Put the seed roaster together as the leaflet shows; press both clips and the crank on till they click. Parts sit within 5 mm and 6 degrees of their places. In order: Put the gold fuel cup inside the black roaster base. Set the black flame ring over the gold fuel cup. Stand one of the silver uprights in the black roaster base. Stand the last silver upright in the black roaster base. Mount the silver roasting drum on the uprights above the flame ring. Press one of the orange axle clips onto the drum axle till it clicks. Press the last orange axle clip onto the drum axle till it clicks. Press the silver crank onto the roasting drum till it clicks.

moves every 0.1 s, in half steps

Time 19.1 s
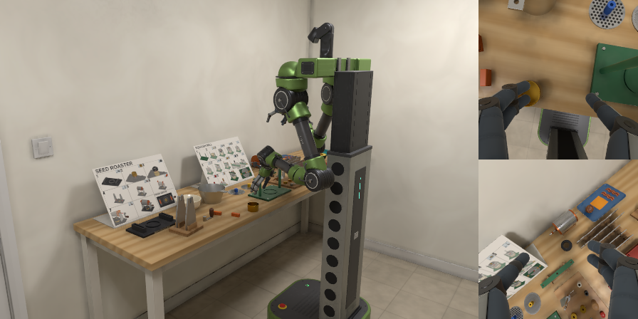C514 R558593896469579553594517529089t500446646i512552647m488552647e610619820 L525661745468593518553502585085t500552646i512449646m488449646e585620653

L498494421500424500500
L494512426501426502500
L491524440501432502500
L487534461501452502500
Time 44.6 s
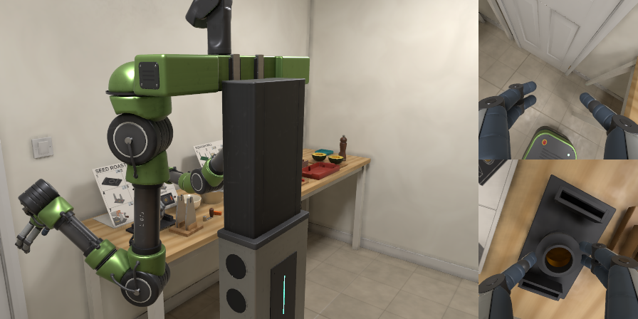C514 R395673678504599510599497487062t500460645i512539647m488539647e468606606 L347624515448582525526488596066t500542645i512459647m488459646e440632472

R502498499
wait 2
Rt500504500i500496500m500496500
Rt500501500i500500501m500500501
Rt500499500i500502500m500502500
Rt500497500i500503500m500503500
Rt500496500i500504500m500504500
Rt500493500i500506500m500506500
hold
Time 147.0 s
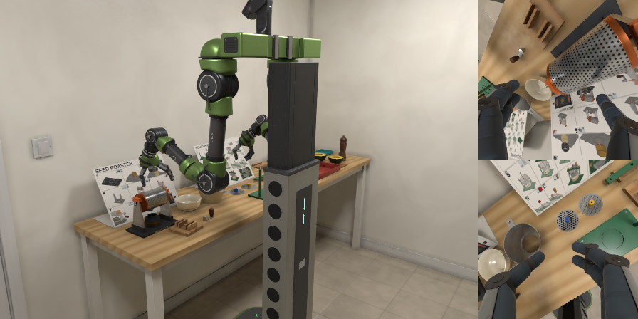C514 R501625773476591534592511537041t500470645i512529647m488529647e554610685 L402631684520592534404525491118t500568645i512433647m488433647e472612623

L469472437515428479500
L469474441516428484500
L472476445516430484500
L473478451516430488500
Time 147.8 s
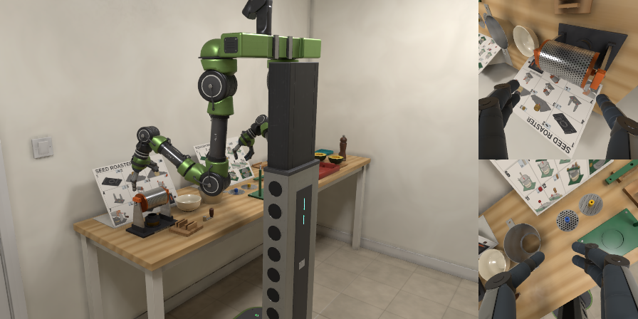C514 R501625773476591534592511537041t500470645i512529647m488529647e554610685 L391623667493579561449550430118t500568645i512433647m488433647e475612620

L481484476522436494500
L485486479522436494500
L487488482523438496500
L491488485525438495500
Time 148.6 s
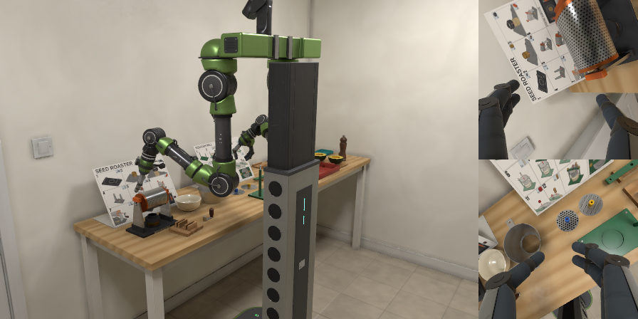C514 R501625773476591534592511537041t500470645i512529647m488529647e554610685 L386619662450562561508573432118t500568645i512433647m488433647e484612616

L499492494533438492500
L501494495534438491500
L504494495535438488500
L508496493538438486500
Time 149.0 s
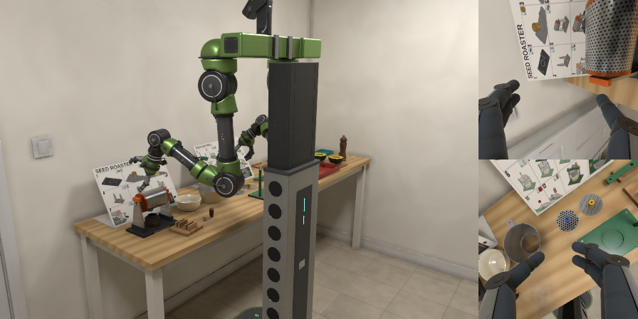C514 R501625773476591534592511537041t500470645i512529647m488529647e554610685 L385617661433554551534583456118t500568645i512433647m488433647e489612614

L509494495540436485500
L510496494541436483500
L513496495543436481500
L516498492543438479500
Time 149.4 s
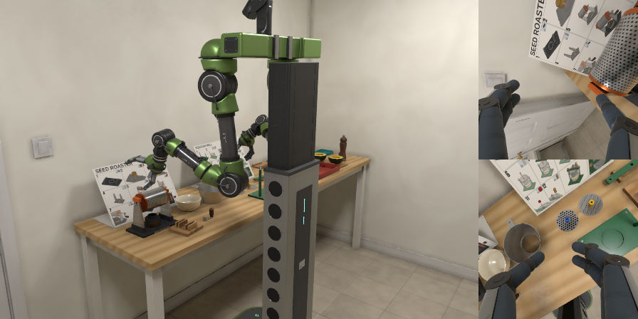C514 R501625773476591534592511537041t500470645i512529647m488529647e554610685 L387617660422551535552585493118t500568645i512433647m488433647e493611613

L518498491545438478500
L519498489546438475500
L521500488546438472500
L524502486547440469500
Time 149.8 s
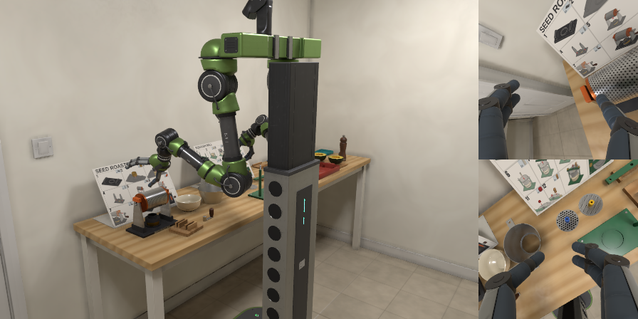C514 R501625773476591534592511537041t500470645i512529647m488529647e554610685 L390617658419556520559573536118t500568645i512433647m488433647e496610611

L525502483548442467500
L525502480548446464500
L527504479547448462500
L524506478545450462500
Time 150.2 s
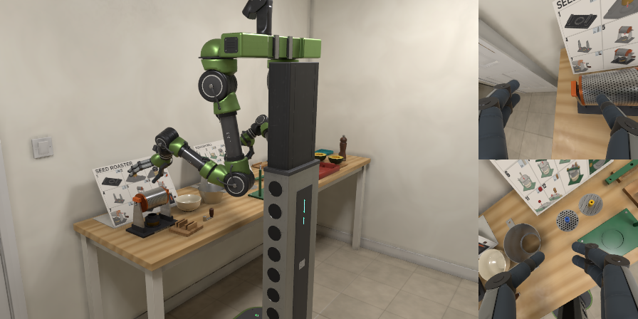C514 R501625773476591534592511537041t500470645i512529647m488529647e554610685 L394618655427568512554545571118t500568645i512433647m488433647e499610611

L524506478542450461500
L522508478540452457500
L521512476540454457500
L519516477537458457500
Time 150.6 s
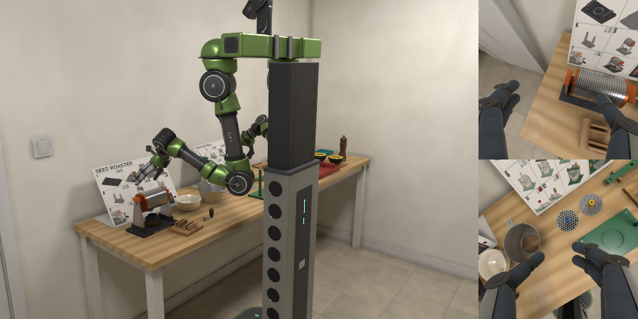C514 R501625773476591534592511537041t500470645i512529647m488529647e554610685 L398620651443581512537513592118t500568645i512433647m488433647e500610614

L515518479534460459500
L511518484527466463500
L507516489521472469500
L505512492513482478500
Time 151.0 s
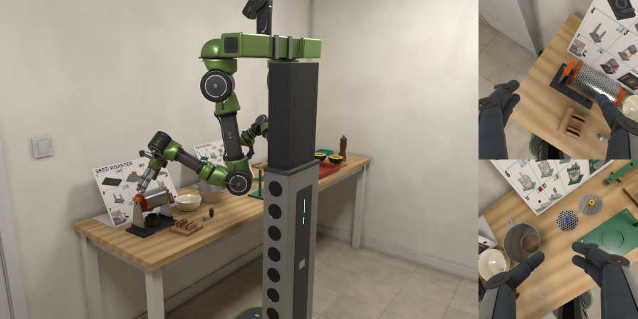C514 R501625773476591534592511537041t500470645i512529647m488529647e554610685 L400623649458590515519492598118t500568645i512433647m488433647e499610616

L502508496
hold
hold
L502498499500500500500
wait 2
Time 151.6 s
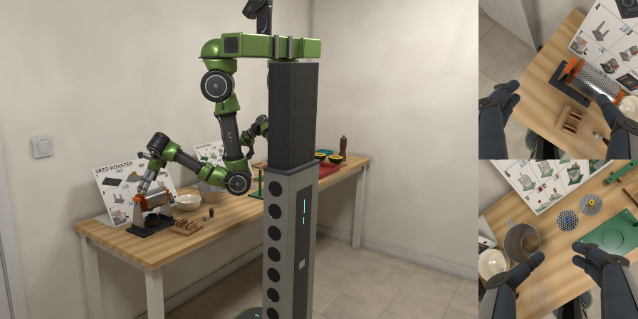C514 R501625773476591534592511537041t500470645i512529647m488529647e554610685 L401624649461591516516490598118t500568645i512433647m488433647e498610617

B496505505
B490515514
B482526524
B475534533
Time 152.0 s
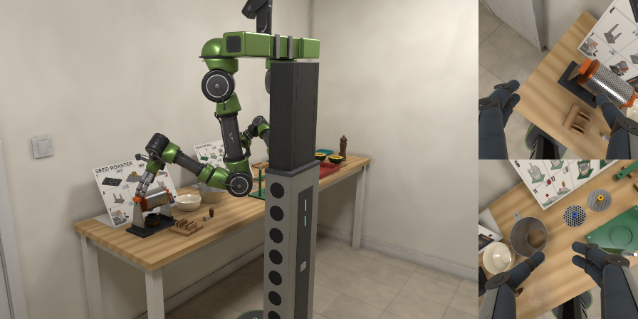C514 R494625764474591532590511542041t500470645i512529647m488529647e552610679 L400624635460591513512491599118t500568645i512433647m488433647e499610609

B469542541
B464548546
B462551549
B461551551
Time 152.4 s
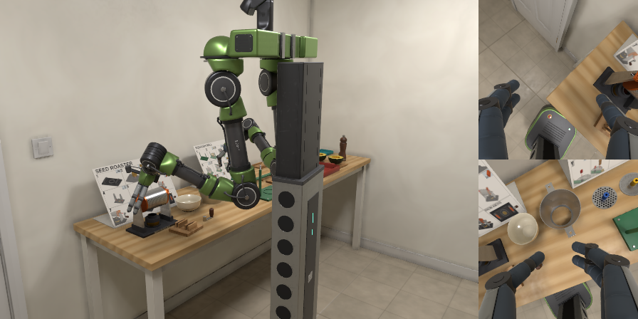C514 R479625731470591529584511554041t500470645i512529647m488529647e548610657 L403624589459591508498490599118t500568645i512433647m488433647e504610581

B461550550
B463548547
B468543543
B474536536
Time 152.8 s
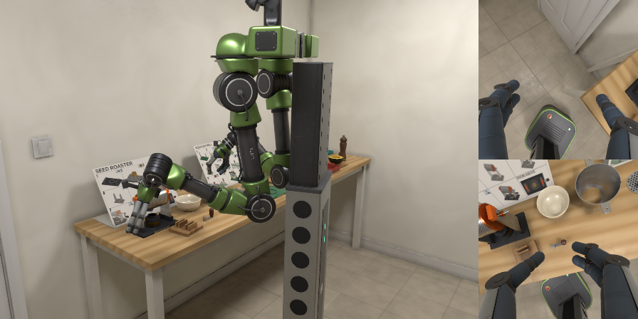C514 R468624698466591525576510565041t500470645i512529647m488529647e546610634 L413624547458591503484490598118t500568645i512433647m488433647e514610552

B480528527
B487519518
B494508508
hold
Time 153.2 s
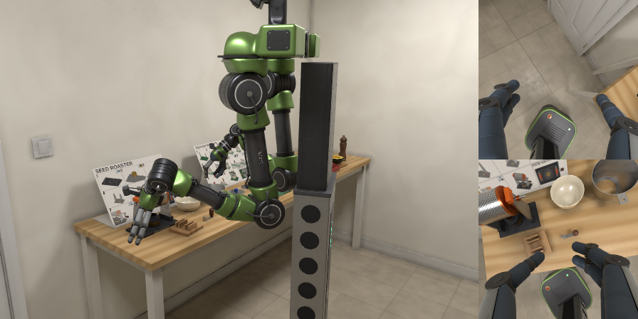C514 R466624687465591524573510568041t500470645i512529647m488529647e547610624 L417624534458591501480490597118t500568645i512433647m488433647e519610540

hold
hold
hold
hold
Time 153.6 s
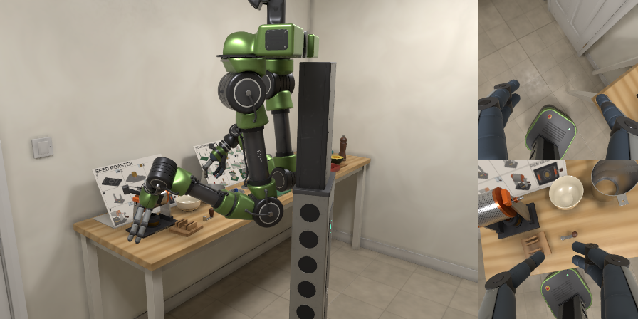C514 R465625689465591523573511568041t500470645i512529647m488529647e547610625 L416624536458591500480490597118t500568645i512433647m488433647e519610541

hold
hold
hold
hold
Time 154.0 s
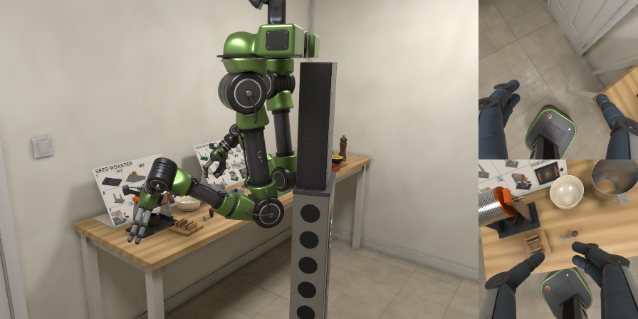C514 R465625688465591523573511568041t500470645i512529647m488529647e547610624 L417624535458591501480490597118t500568645i512433647m488433647e519610541

R498508500500510498500
R493520497499524496500
R481546495499542492500
R471572497498554490500
